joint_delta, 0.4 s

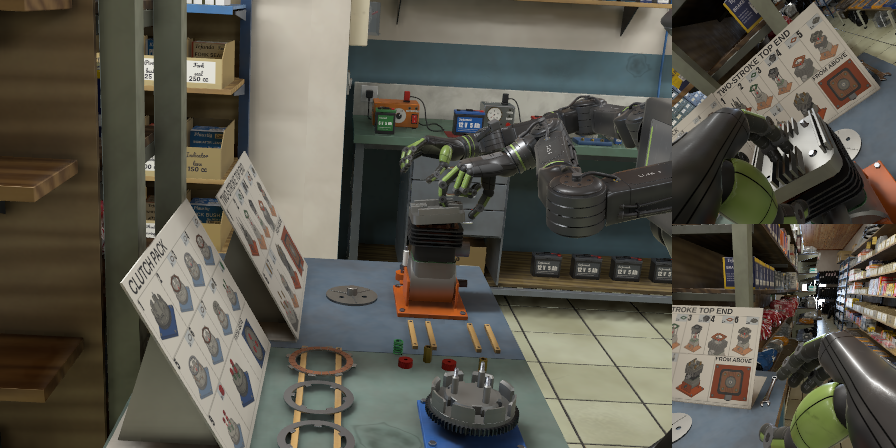R joints 59 84 -72 107 -165 0 -74, 538 -321 215, 48 62 -62, 86 -17 49, 47, tips 15 16 124, 21 78 126, 4 78 126, -13 78 122, -28 80 109. L joints 78 17 -78 117 25 -105 84, 486 -4 211, 34 2 -94, -94 -1 -34, 45, tips 15 -16 124, 24 -79 125, 7 -73 125, -10 -40 66, -21 -39 59. Torso joints 462. Base. Camera 733 1591 611, 0 -96 -27, -100 -1 5

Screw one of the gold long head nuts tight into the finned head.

R497503504504500501500501t500500500i500500500m500500500r500500500l500500500 L539496545453534520450504t500500500i499502500m499492501r500500500l500500500 B501500500
